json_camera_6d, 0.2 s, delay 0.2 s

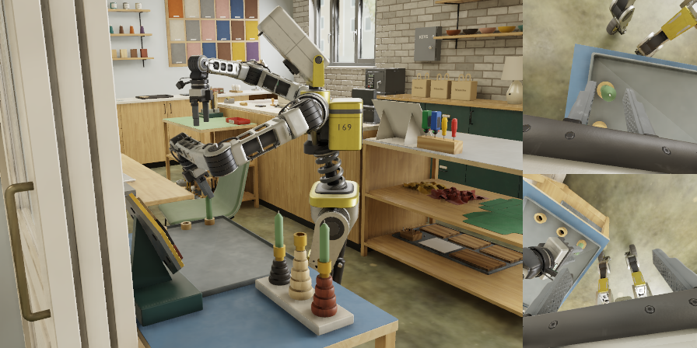R -224 -199 1897, 3 97 23, 19 -23 95, 110. L -190 69 1811, 40 83 39, 45 20 -87, 38. Base. Camera 1417, -3 -97 -23
{"right": {"position": [-0.224, -0.199, 1.897], "rotation": [-0.981, -0.019, 0.195, 0.194, -0.229, 0.954], "gripper": 0.110}, "left": {"position": [-0.190, 0.069, 1.811], "rotation": [0.799, -0.525, 0.291, 0.447, 0.195, -0.873], "gripper": 0.038}, "base": [0.000, 0.000, 0.000]}

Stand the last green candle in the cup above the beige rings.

{"right": {"position": [-0.224, -0.199, 1.897], "rotation": [-0.981, -0.020, 0.195, 0.194, -0.229, 0.954], "gripper": 0.110}, "left": {"position": [-0.189, 0.110, 1.820], "rotation": [0.800, -0.526, 0.290, 0.446, 0.196, -0.873], "gripper": 0.038}, "base": [0.000, 0.000, 0.000]}
